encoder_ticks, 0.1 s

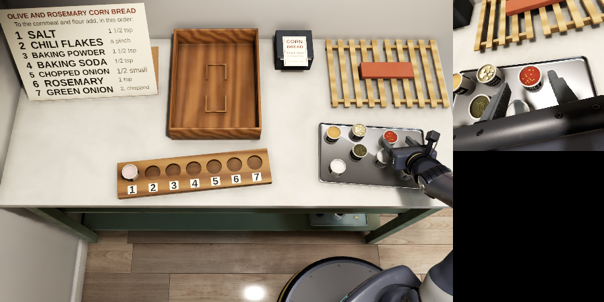R joints 46 32 117 143 22 23, 428 -306 80, 66 -36 -65, -48 -88 0, 62. Torso joints 512. Base. Camera 319 375 1202, 31 -21 -93, -57 -82 0
2567,2416,3381,3679,2293,2312,62,512,0,0,2048

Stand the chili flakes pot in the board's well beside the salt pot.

2565,2428,3376,3691,2297,2305,62,512,0,0,2048
